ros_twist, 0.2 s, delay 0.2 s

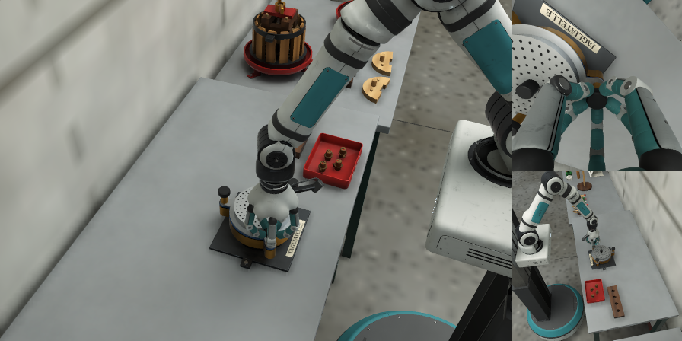R 474 173 114, 0 0 -100, 25 97 0, 23, tips 0 -20 145, 19 -7 145, 12 16 145, -11 16 145, -19 -6 144. Base. Camera 230 870 1010, 27 -67 -69, -92 -39 2

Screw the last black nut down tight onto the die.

twist: {linear: {x: 0.000, y: 0.000, z: 0.000}, angular: {x: 0.01, y: 0.00, z: -1.98}}
gripper: {position: 0.009}
thumb: {thumb_x: 0.000, thumb_y: 0.000, thumb_z: 0.000}
index: {index_x: 0.000, index_y: 0.000, index_z: 0.000}
middle: {middle_x: 0.000, middle_y: 0.000, middle_z: 0.000}
ring: {ring_x: 0.000, ring_y: 0.000, ring_z: 0.000}
little: {little_x: 0.004, little_y: -0.008, little_z: -0.001}
cmd_vel: {linear: {x: 0.000, y: 0.000}, angular: {z: 0.00}}
